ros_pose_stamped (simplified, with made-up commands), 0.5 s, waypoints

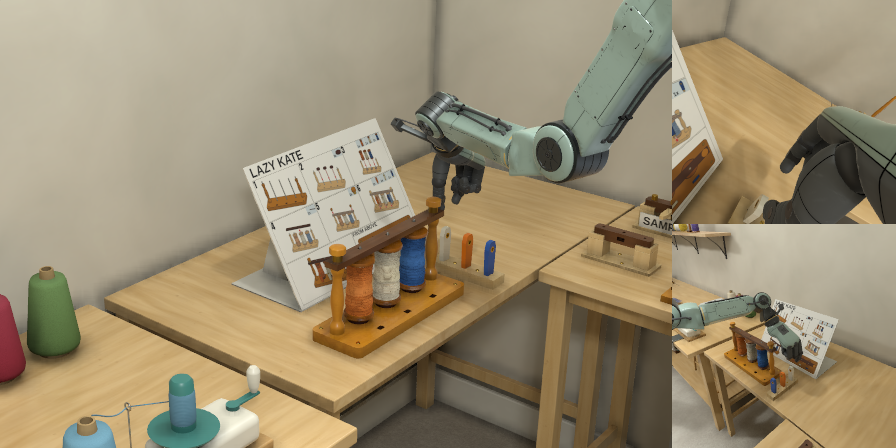R 695 -129 153, 13 3 -99, 24 -97 0, 22, tips 20 28 148, 20 86 149, 8 52 89, -13 48 79. Base. Camera -879 1332 1013, 74 -55 -39, -59 -80 1
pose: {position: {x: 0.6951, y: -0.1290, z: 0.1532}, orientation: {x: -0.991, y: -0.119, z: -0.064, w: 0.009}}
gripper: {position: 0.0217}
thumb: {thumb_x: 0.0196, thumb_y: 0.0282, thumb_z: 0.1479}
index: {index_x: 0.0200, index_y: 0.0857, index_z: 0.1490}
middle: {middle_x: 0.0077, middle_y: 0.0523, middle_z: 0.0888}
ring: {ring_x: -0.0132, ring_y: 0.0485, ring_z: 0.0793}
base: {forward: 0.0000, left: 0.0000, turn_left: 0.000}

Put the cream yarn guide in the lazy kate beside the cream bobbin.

pose: {position: {x: 0.6948, y: -0.1276, z: 0.1227}, orientation: {x: -0.991, y: -0.118, z: -0.068, w: 0.006}}
gripper: {position: 0.0247}
thumb: {thumb_x: 0.0200, thumb_y: 0.0254, thumb_z: 0.1483}
index: {index_x: 0.0197, index_y: 0.0865, index_z: 0.1494}
middle: {middle_x: 0.0079, middle_y: 0.0522, middle_z: 0.0897}
ring: {ring_x: -0.0135, ring_y: 0.0485, ring_z: 0.0802}
